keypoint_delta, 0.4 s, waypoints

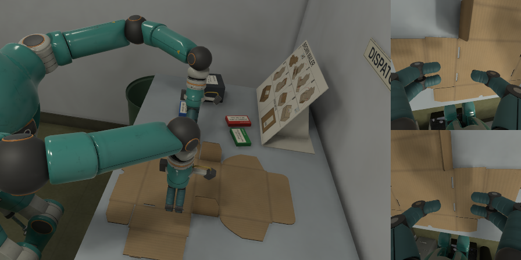R 31 647 616, 3 98 21, -10 21 -97, 46, tips 0 -32 130, 12 31 131, -12 31 131. L 58 646 894, -2 98 -22, -8 -22 -97, 46, tips 0 32 130, 12 -31 131, -12 -31 131. Base. Camera 1537, 7 58 81, 99 -12 0

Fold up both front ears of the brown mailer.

R381529491496508481497499489t500500499i500500500m500500500 L384528532500506510501499520t500500500i500500501m500500500 B500500500
